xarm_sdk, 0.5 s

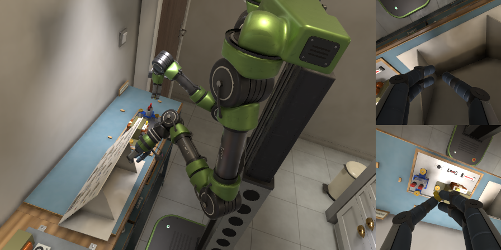R 421 -292 239, -1 3 -100, -42 91 3, 0, tips 0 -9 145, 12 9 147, -12 5 146. L 360 101 182, 34 0 -94, 45 88 16, 13, tips 0 16 145, 12 -14 147, -12 -14 146. Base. Camera 133 834 1021, 6 -78 -62, -95 -24 21
right.set_servo_cartesian([421.2, -292.0, 239.3, 178.3, 0.2, -155.5])
right.set_gripper_position(0)
right.move_thumb(0.0, -8.7, 145.4)
right.move_index(11.5, 9.4, 146.9)
right.move_middle(-11.5, 5.5, 145.8)
left.set_servo_cartesian([360.0, 100.5, 182.5, 170.3, 17.7, 150.2])
left.set_gripper_position(85)
left.move_thumb(0.0, 15.5, 145.2)
left.move_index(11.5, -14.2, 146.6)
left.move_middle(-11.5, -14.2, 146.5)
base.move(0.0, 0.0, 0.0)

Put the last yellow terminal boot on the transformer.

right.set_servo_cartesian([424.0, -195.6, 170.6, 169.7, 7.5, -131.4])
right.move_thumb(0.0, -5.2, 144.0)
right.move_index(11.5, 2.8, 144.2)
right.move_middle(-11.5, 5.2, 145.6)
left.set_servo_cartesian([359.9, 101.1, 182.4, 170.4, 17.7, 150.2])
left.move_thumb(0.0, 14.9, 145.1)
left.move_index(11.5, -14.1, 146.6)
left.move_middle(-11.5, -13.8, 146.6)
